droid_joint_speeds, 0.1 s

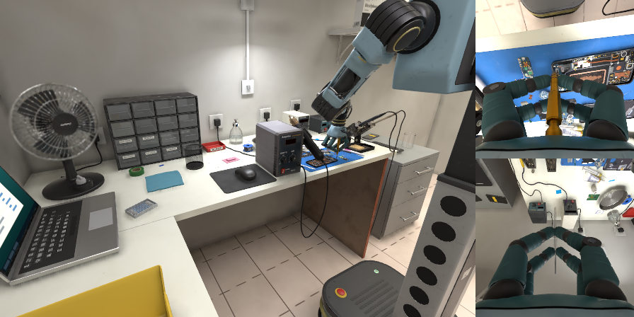R joints 117 68 -102 133 74 -78 -23, 473 -220 1169, 57 0 -82, 0 100 0, 0, tips 19 -7 130, 19 6 130, -19 9 130, -19 -7 131. L joints 38 1 -69 68 -144 84 142, 411 -39 789, 0 0 -100, 14 99 0, 4, tips 19 10 109, 19 -11 109, -19 -6 108, -19 6 107. Torso joints 785. Base. Camera -331 857 1214, 82 -42 -39, -46 -89 -2

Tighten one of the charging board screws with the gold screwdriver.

[0.00, -0.01, 0.00, 0.00, 0.00, 0.00, 0.00, 1.00, 0.000, 0.000, 0.000, 0.000, 0.000, 0.000, 0.000, 0.000, 0.000, 0.000, 0.000, 0.000, 0.02, 0.04, -0.07, 0.05, 0.02, -0.08, -0.23, 1.00, 0.000, 0.000, 0.000, 0.000, 0.000, 0.000, 0.000, 0.000, 0.000, 0.000, 0.000, 0.000, 0.000, 0.000, 0.000, 0.00]
